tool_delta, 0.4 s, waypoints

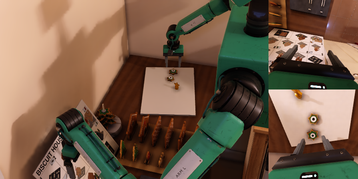R 147 1266 1732, 0 100 -1, -100 0 8, 60. L -259 1057 875, 0 100 0, -32 0 -95, 110. Base. Camera 1329, -4 64 77, 100 6 0

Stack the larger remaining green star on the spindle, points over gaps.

R501498535500500502495 L500500500500500500500 B500500500
